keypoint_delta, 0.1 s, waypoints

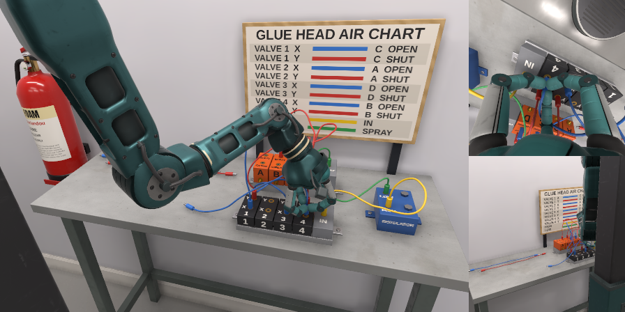R 140 471 578, 9 100 5, -93 6 37, 7, tips 0 -11 136, 7 4 135, -14 8 136. Base. Camera 534, -3 48 87, 100 5 0

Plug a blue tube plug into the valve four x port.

R499511500493501501506500496t500513491i484491487m516491487 B500500500
